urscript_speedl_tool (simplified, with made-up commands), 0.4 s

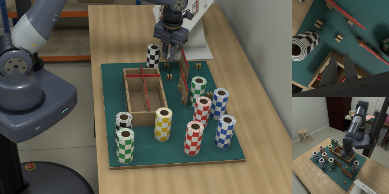R 130 871 1294, 0 100 0, 87 0 -50, 16. Base. Camera 1861, 4 63 77, 100 -6 0

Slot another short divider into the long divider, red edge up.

speedl(in_tool([0.145, 0.086, 0.023, 0.01, 0.00, -1.31]), a=5)
rq_move(218)
set_base([0.000, 0.000, 0.000])
